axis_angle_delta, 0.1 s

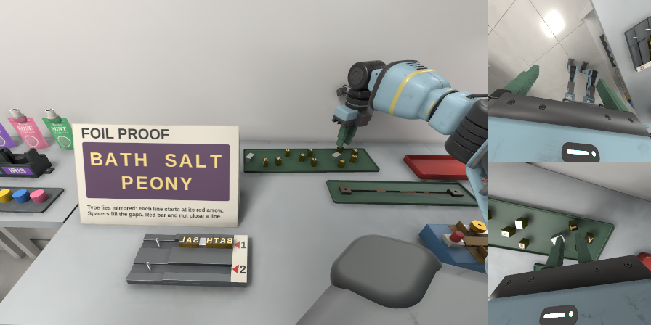R 464 -697 859, 1 1 -100, -26 -97 -2, 23. L 380 209 1106, -1 0 -100, 0 -100 0, 110. Base. Head -40 38. Camera 203 -56 1249, 60 -51 -61, -64 -76 0

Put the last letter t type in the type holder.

right position: 0.2 -0.9 -0.5; rotation: -0.43 -0.01 -0.90 1.4
left position: 0.0 0.0 0.0
base: 0.0 0.0 0.0
head: 0.1 0.0
